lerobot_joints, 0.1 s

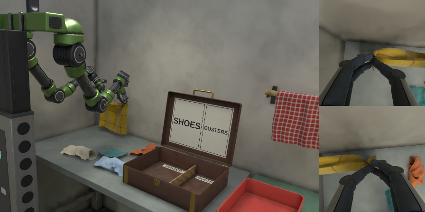R joints -15 33 85 33 -85 103, 711 -10 1071, 41 0 -91, 0 -100 0, 0, tips 0 -6 147, 12 6 148, -12 7 147. L joints 5 30 89 43 -97 90, 711 198 1070, 41 0 -91, 0 -100 0, 0, tips 0 6 146, 12 -6 147, -12 -7 146. Torso joints 704. Base. Camera -783 -1378 1532, 80 56 -23, 58 -81 5
{"right_j1.pos": -14.6, "right_j2.pos": 32.5, "right_j3.pos": 85.5, "right_j4.pos": 33.0, "right_j5.pos": -85.1, "right_j6.pos": 102.8, "right_grip.pos": 0, "right_thumb_x.pos": 0.0, "right_thumb_y.pos": -5.5, "right_thumb_z.pos": 146.6, "right_index_x.pos": 11.5, "right_index_y.pos": 5.9, "right_index_z.pos": 147.7, "right_middle_x.pos": -11.5, "right_middle_y.pos": 6.7, "right_middle_z.pos": 147.3, "left_j1.pos": 5.1, "left_j2.pos": 30.0, "left_j3.pos": 89.4, "left_j4.pos": 42.5, "left_j5.pos": -96.8, "left_j6.pos": 89.9, "left_grip.pos": 0, "left_thumb_x.pos": 0.0, "left_thumb_y.pos": 6.3, "left_thumb_z.pos": 145.8, "left_index_x.pos": 11.5, "left_index_y.pos": -6.1, "left_index_z.pos": 146.7, "left_middle_x.pos": -11.5, "left_middle_y.pos": -6.5, "left_middle_z.pos": 146.5, "t1.pos": 703.9, "forward.pos": 0.0, "left.pos": 0.0, "turn_left.pos": 0.0}

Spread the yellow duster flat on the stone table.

{"right_j1.pos": -14.9, "right_j2.pos": 30.8, "right_j3.pos": 86.9, "right_j4.pos": 32.9, "right_j5.pos": -85.8, "right_j6.pos": 103.5, "right_grip.pos": 0, "right_thumb_x.pos": 0.0, "right_thumb_y.pos": 11.5, "right_thumb_z.pos": 138.1, "right_index_x.pos": 11.5, "right_index_y.pos": -7.2, "right_index_z.pos": 141.8, "right_middle_x.pos": -11.5, "right_middle_y.pos": -5.4, "right_middle_z.pos": 141.8, "left_j1.pos": 5.2, "left_j2.pos": 28.3, "left_j3.pos": 90.9, "left_j4.pos": 42.3, "left_j5.pos": -97.5, "left_j6.pos": 90.2, "left_grip.pos": 0, "left_thumb_x.pos": 0.0, "left_thumb_y.pos": -8.5, "left_thumb_z.pos": 138.5, "left_index_x.pos": 11.5, "left_index_y.pos": 4.5, "left_index_z.pos": 141.3, "left_middle_x.pos": -11.5, "left_middle_y.pos": 4.5, "left_middle_z.pos": 141.8, "t1.pos": 703.9, "forward.pos": -0.1, "left.pos": 0.0, "turn_left.pos": 0.0}
